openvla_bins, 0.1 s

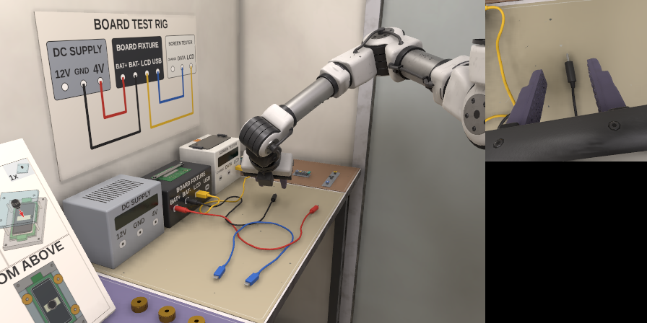R 74 51 1022, 18 45 88, 97 8 -24, 46. Base. Camera 430, 0 -95 -32

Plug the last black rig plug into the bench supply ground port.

129 133 133 128 127 128 59 128 128 128
